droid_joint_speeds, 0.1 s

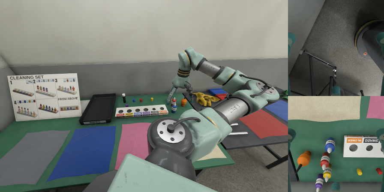R joints 86 137 -68 116 -128 134 113, 34 -601 163, 0 0 -100, 100 -4 0, 142, tips 0 -82 147, 71 41 147, -71 41 147. L joints 124 46 -112 82 -107 118 -97, 523 331 239, 0 0 -100, 0 -100 0, 142, tips 0 82 147, 71 -41 147, -71 -41 147. Torso joints 266. Base. Head -69 35. Camera 54 -83 518, 29 -76 -58, -93 -36 0

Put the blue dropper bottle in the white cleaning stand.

[0.00, 0.13, -0.05, -0.06, 0.00, -0.08, -0.10, 0.00, 0.000, 0.000, 0.000, 0.000, 0.000, 0.000, 0.000, 0.000, 0.000, 0.00, 0.00, 0.00, 0.00, 0.00, 0.00, 0.00, 0.00, 0.000, 0.000, 0.000, 0.000, 0.000, 0.000, 0.000, 0.000, 0.000, 0.000, 0.000, 0.000, 0.00, 0.00, 0.00]
